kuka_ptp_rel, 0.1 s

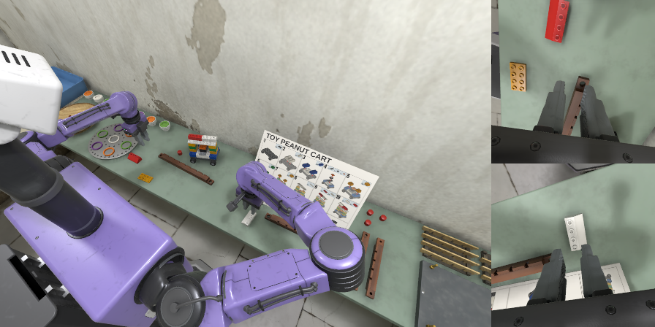R joints 111 46 57 121 -63 -80 91, 413 -153 108, 0 0 -100, -3 100 0, 23. L joints 167 105 13 117 -62 -119 -17, 400 421 127, 0 -1 -100, 99 17 0, 23. Torso joints 762. Base. Camera 80 -372 896, 49 36 -79, 58 -81 0

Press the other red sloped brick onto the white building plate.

R: PTP_REL {A1 0.09, A2 -0.17, A3 0.04, A4 0.02, A5 0.12, A6 -0.08, A7 0.18}
L: PTP_REL {A1 -4.37, A2 3.01, A3 5.41, A4 0.22, A5 -0.45, A6 -2.22, A7 -2.09}
